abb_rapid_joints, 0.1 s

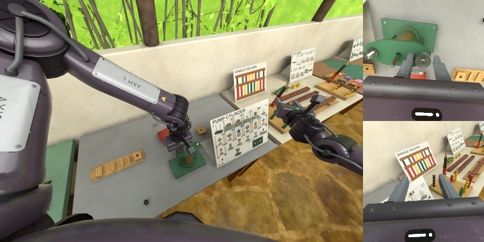R joints 77 87 -96 115 12 -41 -93, 618 -425 357, 96 -24 -18, -24 -97 0, 61. L joints 124 10 -133 113 -45 18 -141, 411 48 192, 0 0 -100, -54 84 0, 40. Torso joints 820. Base. Camera 134 5 710, 67 7 -74, 10 -99 0
T_ROB_R: MoveAbsJ [76.7,87.3,-96.1,115.3,11.9,-41.5,-93.2], vmax, fine, tool0;
T_ROB_R: g_MoveTo 61.1;
T_ROB_L: MoveAbsJ [124.1,10.4,-132.9,112.7,-45.4,18.4,-140.7], vmax, fine, tool0;
T_ROB_L: g_MoveTo 39.8;
Set_torso [820.2];
Set_base [0.0,0.0,0.0];

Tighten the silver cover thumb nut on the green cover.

T_ROB_R: MoveAbsJ [76.7,87.2,-96.1,115.3,11.9,-41.5,-93.2], vmax, fine, tool0;
T_ROB_L: MoveAbsJ [122.5,11.5,-131.2,112.3,-47.8,17.7,-129.8], vmax, fine, tool0;
